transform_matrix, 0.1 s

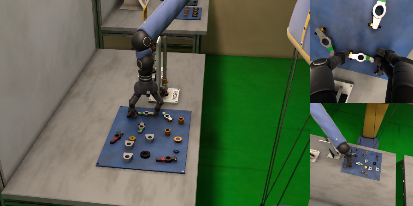R 728 -289 24, 0 0 -100, 99 12 0, 76, tips 0 -47 177, 15 53 178, -15 49 178. Base. Camera 666 1321 1022, 1 -86 -51, -100 -1 0
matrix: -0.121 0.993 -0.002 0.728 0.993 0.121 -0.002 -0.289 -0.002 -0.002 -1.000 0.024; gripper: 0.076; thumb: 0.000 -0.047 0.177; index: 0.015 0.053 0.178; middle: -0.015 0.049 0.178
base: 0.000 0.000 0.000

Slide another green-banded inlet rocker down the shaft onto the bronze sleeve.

gripper: 0.061; thumb: 0.000 -0.041 0.180; middle: -0.015 0.044 0.180
